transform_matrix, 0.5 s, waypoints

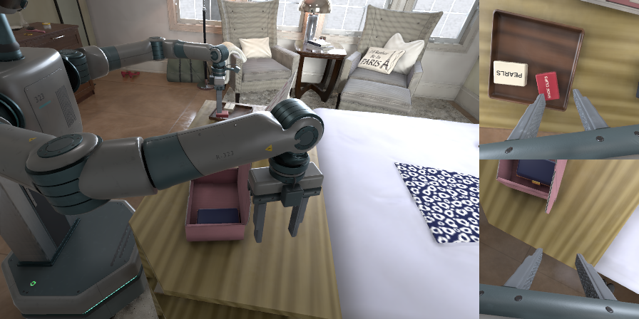R 761 -392 181, 0 0 -100, 98 21 0, 68. L 601 471 64, 0 -1 -100, 7 -100 1, 57. Base. Camera 657 -763 641, 4 81 -59, 100 -2 4
right matrix: -0.205 0.979 0.004 0.761 0.979 0.205 -0.002 -0.392 -0.003 0.003 -1.000 0.181; gripper: 0.068
left matrix: 0.998 0.069 0.000 0.601 0.069 -0.998 -0.008 0.471 -0.001 0.008 -1.000 0.064; gripper: 0.057
base: 0.000 0.000 0.000

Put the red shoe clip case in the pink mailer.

right matrix: -0.205 0.979 0.003 0.761 0.979 0.205 -0.002 -0.392 -0.003 0.003 -1.000 0.181
left matrix: 0.998 0.070 0.002 0.601 0.070 -0.998 -0.002 0.496 0.002 0.002 -1.000 0.046
